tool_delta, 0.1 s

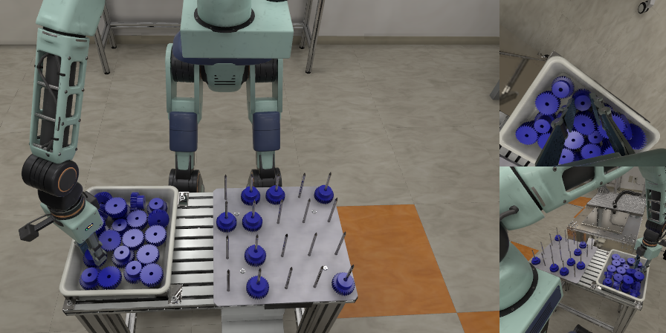R -320 830 439, -1 100 1, -82 -1 57, 33. Base. Camera 871, 3 76 64, 100 -4 0

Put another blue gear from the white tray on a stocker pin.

R502500500500500500490 B500500500
